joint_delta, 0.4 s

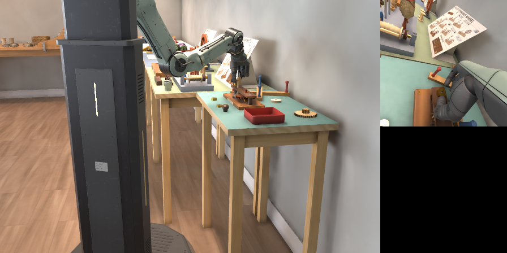R joints 38 25 88 16 -79 -26, 623 -335 876, -1 0 -100, 98 -19 -1, 20, tips 23 29 129, 23 84 130, 8 52 90, -14 48 80. Torso joints 650. Base. Camera -1243 -601 1216, 92 25 -29, 26 -97 -1

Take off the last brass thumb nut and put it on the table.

R500492483501525494501t500499500i500500500m500501500r500500500 B500500500
